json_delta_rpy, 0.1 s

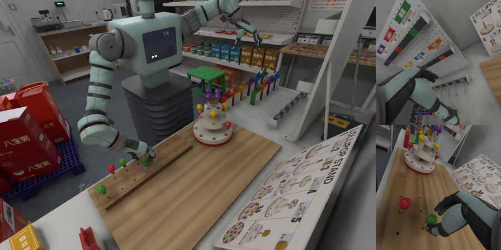R 390 -363 109, -18 9 -98, 68 73 -6, 31, tips 13 18 105, 17 62 105, 4 61 105. L 420 201 357, 0 0 -100, -87 -50 0, 81, tips 13 10 103, 18 -89 104, 3 -90 105. Base. Camera 838 -525 577, -60 52 -61, 69 72 -7

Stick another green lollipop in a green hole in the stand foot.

{"right": {"position": {"x": 0.2, "y": -0.2, "z": -4.5}, "grip": 0.30, "index": {"index_x": 0.1, "index_y": -2.8, "index_z": 0.0}, "middle": {"middle_x": 0.1, "middle_y": -1.8, "middle_z": -0.1}}}
